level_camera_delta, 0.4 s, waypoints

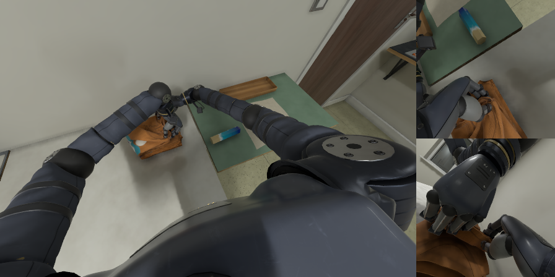R -232 544 437, -63 74 -23, -69 -67 -26, 0, tips 14 44 122, 22 58 126, 4 57 126, -13 51 122, -28 52 109. L -186 544 328, -54 78 -31, -68 -62 -39, 2, tips 15 -40 123, 22 -58 125, 4 -57 125, -13 -53 122, -27 -54 110. Base. Head -25 60. Camera 639, 0 87 50, 100 0 0

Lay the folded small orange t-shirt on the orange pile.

R510508506498501504500t504519491i498486495m501491496r500500500l500500500 L509508506499501502498t503478490i499513495m500506497r500500500l500500500 B500500500
